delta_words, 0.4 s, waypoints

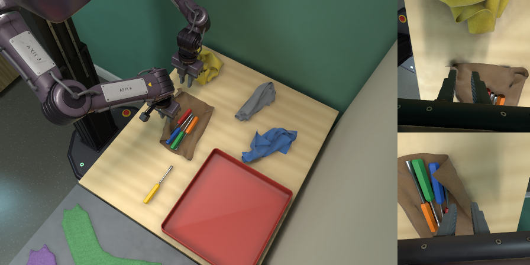R -94 1095 667, 5 99 10, -85 -1 53, 22. L -26 1091 822, -6 99 -9, 85 0 -53, 24. Base. Camera 1957, 2 88 48, 100 -2 0

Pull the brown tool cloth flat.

R right 2 down 4 away 2 tipaway 4 ccw 6 tipleft 5 open 10 L left 8 down 12 near 6 close 3 B500500500
